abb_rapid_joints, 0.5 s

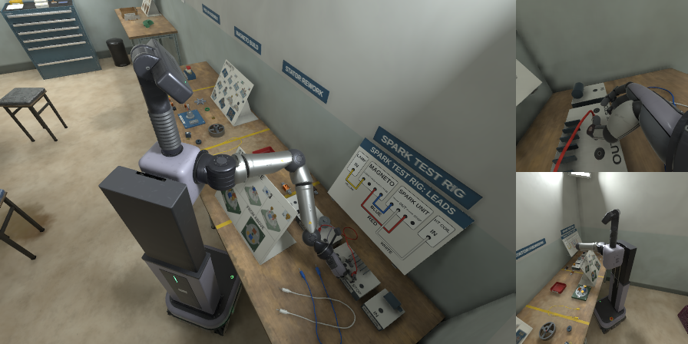R joints 84 45 -46 100 26 36 127, 14 -689 88, 26 -83 -50, -95 -31 2, 13, tips 14 22 91, 14 57 92, 5 37 62, -8 34 55. Torso joints 834. Base. Camera -432 -428 986, 66 19 -73, 30 -95 3
MoveAbsJ [83.5,45.4,-46.5,100.0,26.3,35.8,127.4], vmax, fine, tool0;
g_MoveTo 12.8;
Set_thumb [14.0,21.5,90.6];
Set_index [14.3,57.3,91.8];
Set_middle [5.2,36.6,61.9];
Set_ring [-8.2,34.2,55.0];
Set_torso [834.0];
Set_base [0.0,0.0,0.0];

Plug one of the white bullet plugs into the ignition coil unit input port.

MoveAbsJ [98.4,40.4,-62.8,107.0,13.1,7.3,119.0], vmax, fine, tool0;
g_MoveTo 13.1;
Set_thumb [13.4,20.7,90.8];
Set_index [14.2,57.3,91.7];
Set_middle [5.7,36.6,61.9];
Set_ring [-8.2,34.2,55.1];
Set_base [-0.1,0.2,0.0];
